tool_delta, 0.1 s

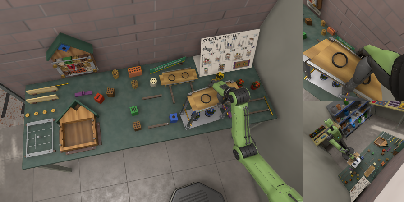R 337 1007 448, 6 100 -1, -33 3 94, 96, tips 18 -15 121, 21 111 120, 4 110 124, -13 110 120. Base. Camera 1381, -1 92 38, 100 1 0

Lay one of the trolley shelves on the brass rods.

R500500504500500500500t497531503i500476506m500480502r501492502 B500500500
